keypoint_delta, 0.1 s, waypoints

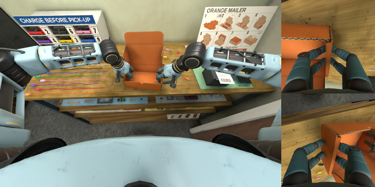R 121 432 329, -30 92 24, -94 -33 10, 11, tips 18 -17 129, 19 10 127, -19 11 126, -19 -17 129. L -82 458 378, 18 95 25, -98 14 17, 3, tips 19 10 130, 19 -9 130, -19 -10 130, -19 9 130. Base. Camera 1349, 0 88 48, 100 0 0

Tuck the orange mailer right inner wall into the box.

R501505502492498501513506499t500500500i500490494m500489494r500500501 L499504501502499499493501501t500481491i499525485m499531480r499471481 B500500500
